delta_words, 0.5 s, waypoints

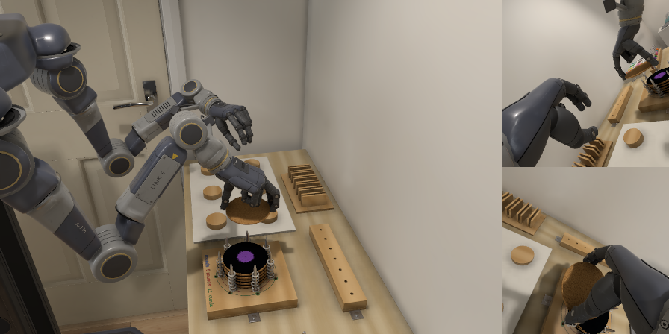R -20 548 767, -1 100 9, 100 1 0, 93, tips 15 -8 124, 24 98 125, 6 102 125, -10 42 59, -22 40 54. L -39 510 1006, 47 75 -48, -49 67 57, 36, tips 15 -21 124, 24 -72 125, 6 -72 125, -10 -40 66, -21 -39 59. Base. Camera 704, -1 50 86, 100 3 0

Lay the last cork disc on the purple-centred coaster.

R left 5 down 23 near 51 tipnear 5 cw 4 close 15t500509502i500496501m500498500r500499501l501500501 L right 6 down 15 away 28 tipaway 11 ccw 9 tipleft 15 open 7t500503500i500496500m500496500r500500500l500500500 B500500500
